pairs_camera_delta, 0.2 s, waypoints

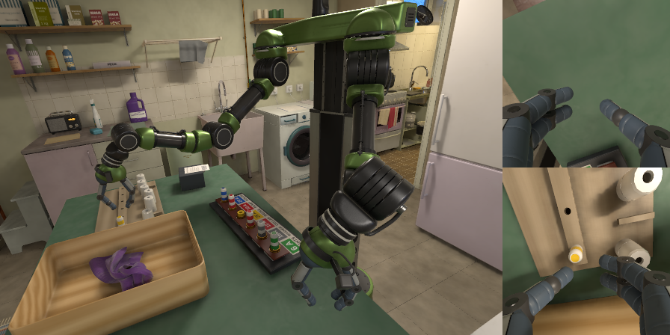R -447 124 891, 8 92 38, 94 -19 27, 29, tips 0 -24 145, 12 23 146, -12 23 146. L 136 242 484, 7 92 38, -100 6 5, 30, tips 0 24 145, 12 -23 147, -12 -23 147. Base. Camera 529, -7 -92 -38

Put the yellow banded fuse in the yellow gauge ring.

R: position x=-14 y=+10 z=+1 rotation rx=-0.7 ry=-6.1 rz=-2.1 grip=+1 thumb thumb_x=+0 thumb_y=+0 thumb_z=+0 index index_x=+0 index_y=+1 index_z=+0 middle middle_x=+0 middle_y=+0 middle_z=+0 | L: position x=+0 y=+0 z=+0 rotation rx=-0.1 ry=+0.0 rz=+0.0 thumb thumb_x=+0 thumb_y=+0 thumb_z=+1 index index_x=+0 index_y=+0 index_z=+0 middle middle_x=+0 middle_y=+0 middle_z=+0 | base forward=+0 left=+0 turn_left=+0.0
